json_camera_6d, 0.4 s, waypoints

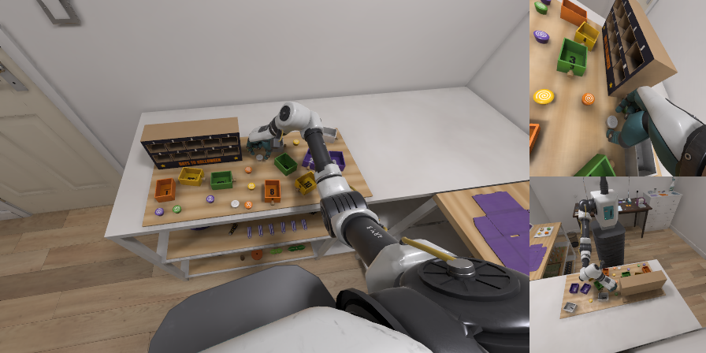R -20 -83 777, -1 59 81, -93 -31 21, 24, tips 15 20 125, 15 74 125, 6 44 74, -10 40 66, -22 39 60. Base. Camera 619, 1 -58 -81
{"arm": {"position": [-0.020, -0.083, 0.777], "rotation": [-0.370, 0.751, -0.547, -0.929, -0.306, 0.209], "gripper": 0.024, "thumb": [0.015, 0.020, 0.125], "index": [0.015, 0.074, 0.125], "middle": [0.006, 0.044, 0.074], "ring": [-0.010, 0.040, 0.066], "little": [-0.022, 0.039, 0.060]}, "base": [0.000, 0.000, 0.000]}

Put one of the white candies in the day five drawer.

{"arm": {"position": [-0.020, -0.072, 0.791], "rotation": [-0.371, 0.751, -0.546, -0.929, -0.307, 0.208], "gripper": 0.023, "thumb": [0.015, 0.020, 0.125], "index": [0.015, 0.073, 0.125], "middle": [0.006, 0.044, 0.074], "ring": [-0.010, 0.041, 0.066], "little": [-0.021, 0.039, 0.060]}, "base": [0.000, 0.000, 0.000]}
